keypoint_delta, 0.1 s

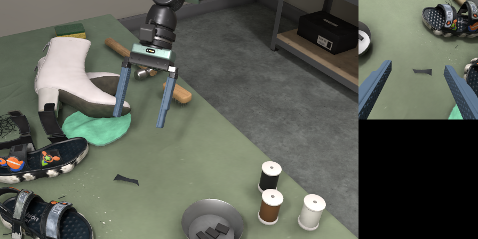R -70 487 628, -22 79 -57, -94 -2 33, 80. Camera 646, 1 62 79, 100 -2 0

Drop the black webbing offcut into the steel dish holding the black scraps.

R475531480508510514507512512
